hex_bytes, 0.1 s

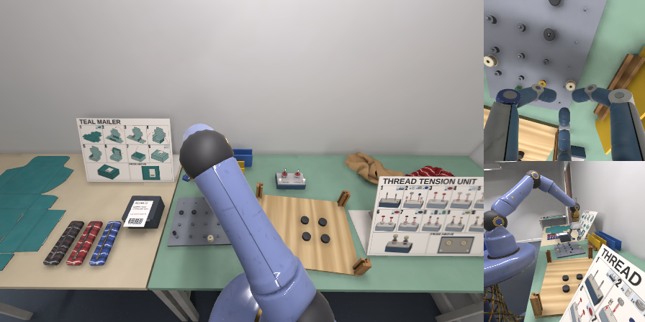R -117 703 544, 2 100 -1, 26 0 97, 27, tips 0 -22 133, 18 11 133, -19 11 133. Base. Camera 788, 0 69 72, 100 0 0

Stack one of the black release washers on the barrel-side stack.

8BC73B84B8048097BACF4800800800800800800800800800800800800
